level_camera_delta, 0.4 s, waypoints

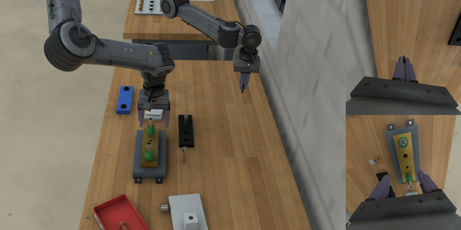R -46 817 1001, 0 100 0, -100 0 -1, 75. L 295 821 1247, 0 100 0, -99 0 10, 5. Base. Camera 963, 1 62 79, 100 -2 0

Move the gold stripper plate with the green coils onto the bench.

R486550485500500500500 L500500500500500500495 B500500500
